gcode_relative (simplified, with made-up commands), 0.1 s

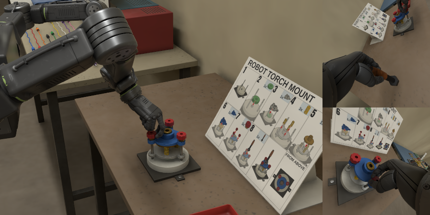R 476 -61 119, 1 0 -100, 76 -65 0, 10, tips 20 32 102, 22 49 104, 7 60 107, -8 36 47, -18 35 43. L 464 362 189, 0 0 -100, -76 65 0, 15, tips 13 -24 105, 19 -52 107, 4 -51 105, -10 -45 102, -23 -46 92. Base. Camera 260 -1041 715, 22 86 -46, 97 -25 -2

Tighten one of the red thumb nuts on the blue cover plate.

T1 G91 G1 X0.0 Y0.0 Z0.0 A0.0 B0.0 C0.0 S12.7
T1 M100 (index) -0.8 1.2 0.1
T1 M100 (middle) -0.3 1.2 0.1
T2 G91 G1 X0.0 Y0.0 Z0.0 A0.0 B0.0 C0.0 S0.0
